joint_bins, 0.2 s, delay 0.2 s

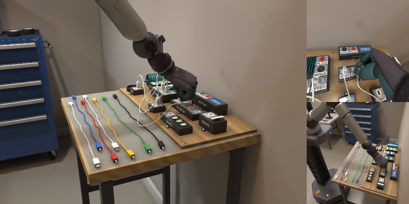R joints 10 59 3 84 -7 -4 38, 708 -48 873, 18 34 -93, 85 -53 -3, 0, tips 15 42 124, 18 51 126, 7 44 66, -10 42 59, -22 41 54. Torso joints 751. Base. Camera 265 -842 1190, 36 87 -34, 92 -39 -2

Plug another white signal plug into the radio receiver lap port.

134 128 132 127 125 130 126 0 128 132 126 128 124 126 128 128 128 128 129 127 128 129 127 128 128 128 128
